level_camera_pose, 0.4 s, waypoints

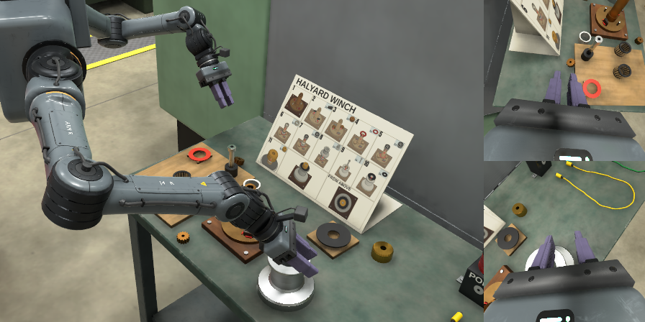R 176 893 840, 71 70 -4, -6 0 -100, 40. L -20 891 1505, 43 71 -56, -80 0 -60, 17. Base. Camera 1050, 2 60 80, 100 -3 0
R544723460571570496494500400040 L495723626543571444420500440017 B500500500

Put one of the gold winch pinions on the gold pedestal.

R543723459571570496494500400040 L494723625543571444420500440017 B498499499
